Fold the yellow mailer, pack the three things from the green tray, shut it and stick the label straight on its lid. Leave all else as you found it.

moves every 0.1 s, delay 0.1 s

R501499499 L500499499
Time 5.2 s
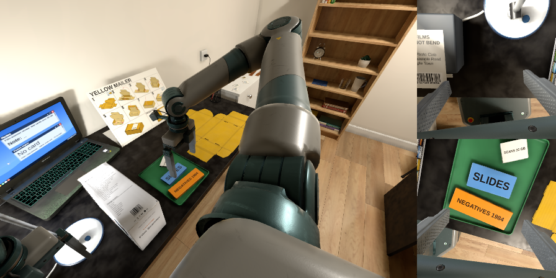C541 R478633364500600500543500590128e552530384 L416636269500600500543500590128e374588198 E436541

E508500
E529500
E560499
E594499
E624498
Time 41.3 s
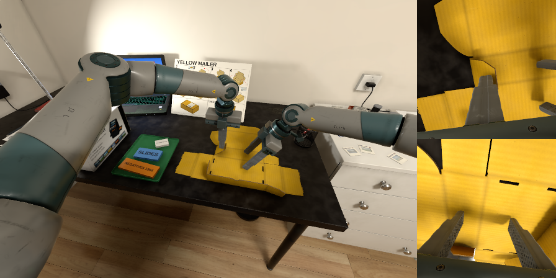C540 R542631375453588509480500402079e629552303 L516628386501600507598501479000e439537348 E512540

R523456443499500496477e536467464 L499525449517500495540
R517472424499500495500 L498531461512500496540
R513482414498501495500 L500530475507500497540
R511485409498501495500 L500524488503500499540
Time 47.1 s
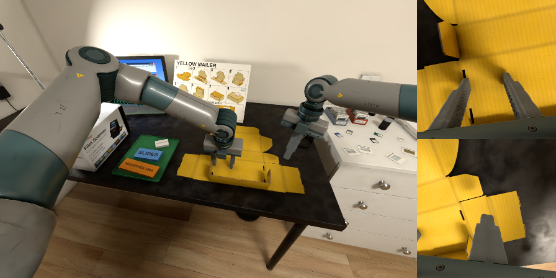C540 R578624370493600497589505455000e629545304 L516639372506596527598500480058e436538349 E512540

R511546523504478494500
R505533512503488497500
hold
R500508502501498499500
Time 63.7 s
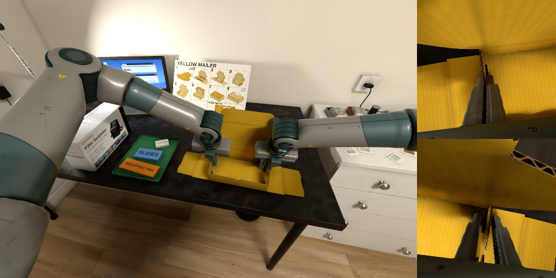C540 R559639369506593537599500483020e625547308 L507639375507594532598500479002e426538349 E512540

R495510488500506500500
R495510490499504500479
hold
hold
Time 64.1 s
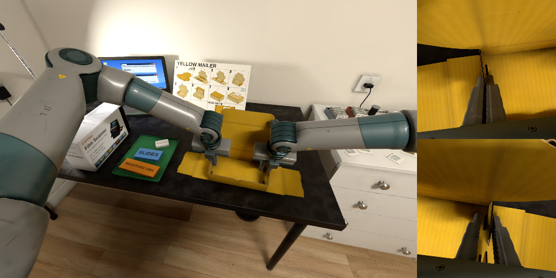C540 R558639368509592538597500478003e624548309 L507639375507594532598500479002e426539349 E512540

hold
R498512496
R498518496
R498525496
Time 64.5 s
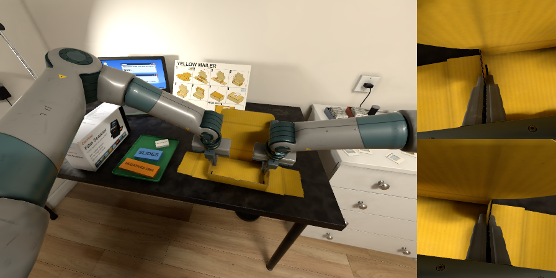C540 R558639368510592538597500476002e624548309 L507639375507594532598500479002e426539349 E512540

R498532496
R498537496
R498539496
hold
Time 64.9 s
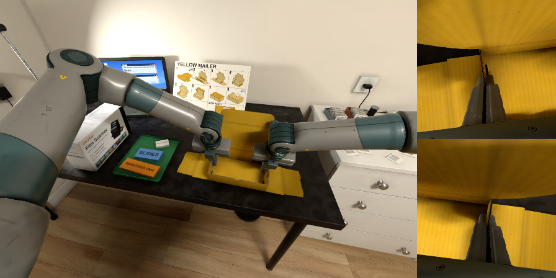C540 R559639369510592538597500476002e624549310 L507640376507594532598500479002e427539350 E512540

R500503503499500500500 L500503503499500500500
hold
hold
L500503502500500500500
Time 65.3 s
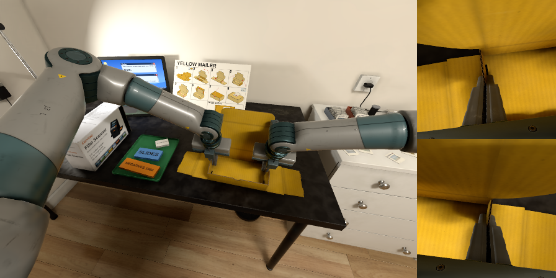C540 R558638368510592538597500475002e624548309 L507638375507595532598500479002e426538348 E512540

hold
R500504500
R500509500 L500501500
R500514499 L500500500500500500524
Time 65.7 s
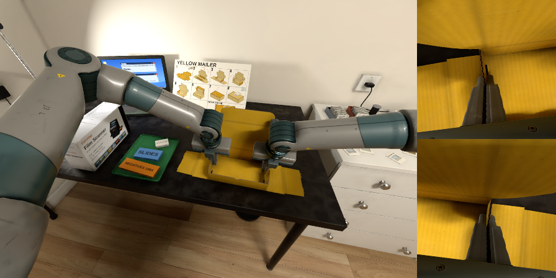C540 R558639367510592538597500475002e624548308 L507639375507594532598500479002e426538348 E512540

R500516499 L500499500
hold
hold
L500499500
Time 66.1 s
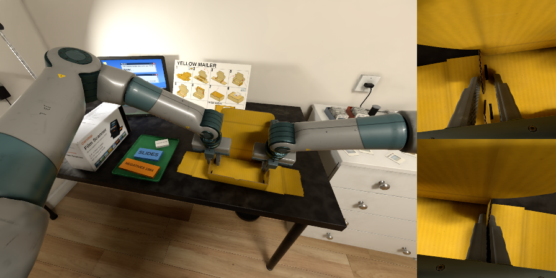C540 R558639368510592539597500475002e624548308 L507639375507594532598500479026e426538348 E512540

L500492500
L500482500
L499465497
L499450494
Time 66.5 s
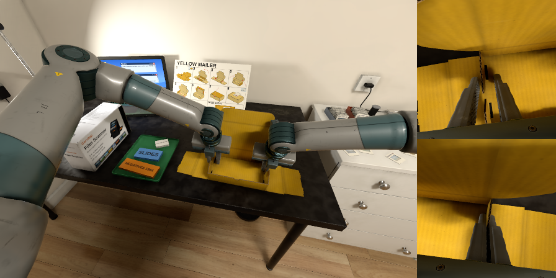C540 R558639368510592539597500475002e624548308 L507636375507594532598500479026e426537348 E512540

L499434492e491458488
L502425492499498499500e491453485
L510421496495488493500e492457485
L521422501491476486474e495468488
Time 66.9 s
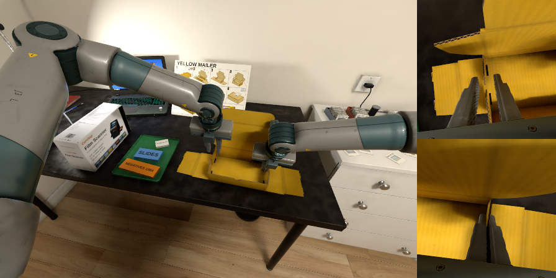C540 R558639368510592539597500475002e624549309 L507616373507594532598499480026e423526345 E512540

L530424507487467480500e499474490
L535428513486464478500e503481493
L534442525488470481500
L530459538492479487500
